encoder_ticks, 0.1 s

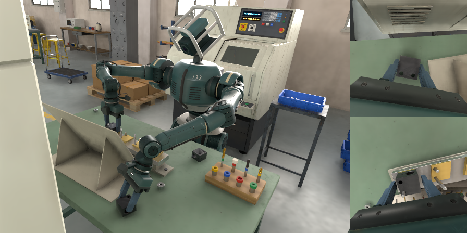R joints 95 49 -93 109 -87 89 -120, 438 -202 97, 1 0 -100, 0 100 0, 66. L joints 91 19 -109 49 -83 51 14, 703 157 35, 42 -13 -90, -31 -95 0, 50. Torso joints 364. Base. Camera 1121 612 631, -76 -51 -41, -57 82 6
3129,2608,988,3289,1057,3064,682,66,3084,2260,809,2610,1100,2633,2207,50,364,0,0,2048

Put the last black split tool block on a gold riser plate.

3130,2608,989,3290,1057,3064,683,66,3156,2367,791,2786,1077,2664,2280,38,364,0,0,2048
